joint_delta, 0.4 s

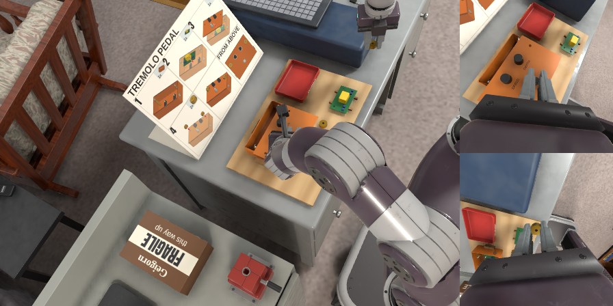R joints 34 11 30 97 0 42 -150, 370 -393 904, 0 0 -100, -90 -44 0, 20. L joints -19 23 29 102 98 32 38, 451 -73 879, 24 -64 -73, -94 -33 -1, 12. Torso joints 631. Base. Camera 186 362 1827, 37 -29 -88, -86 -48 -19

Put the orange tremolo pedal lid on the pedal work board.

R499501500499499499501480 L511365638607640533317488 B500500500
